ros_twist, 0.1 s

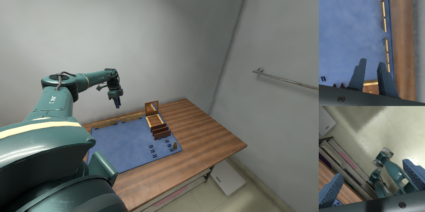R 369 -278 420, 0 -1 -100, -76 -65 1, 110. L 409 674 202, 0 0 -100, 77 64 0, 22. Base. Head 40 34. Camera 97 57 624, 64 53 -56, 64 -77 0

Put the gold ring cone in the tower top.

right_twist: {linear: {x: 0.000, y: 0.000, z: 0.000}, angular: {x: 0.00, y: 0.00, z: 0.00}}
right_gripper: {position: 0.110}
left_twist: {linear: {x: 0.000, y: 0.000, z: 0.000}, angular: {x: 0.00, y: 0.00, z: 0.00}}
left_gripper: {position: 0.022}
cmd_vel: {linear: {x: 0.260, y: -0.076}, angular: {z: -0.43}}
head: {pan: 0.00, tilt: 0.00}
